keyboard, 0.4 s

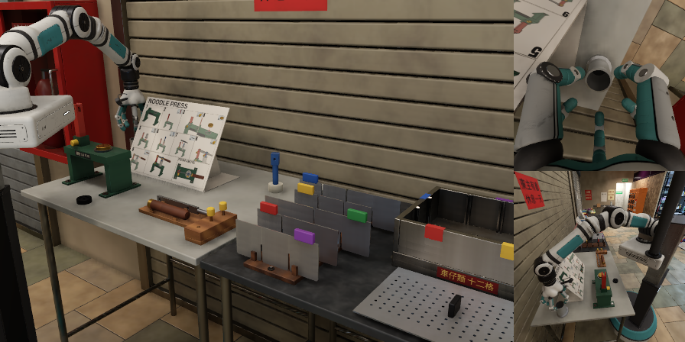R -500 470 2034, 0 100 1, -29 -1 96, 80, tips 0 -48 146, 46 -15 147, 28 39 146, -28 39 147, -45 -15 146. Base. Camera 615, -1 31 95, 100 2 0

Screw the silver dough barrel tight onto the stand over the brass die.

> d1 f20 s2 k1 x1
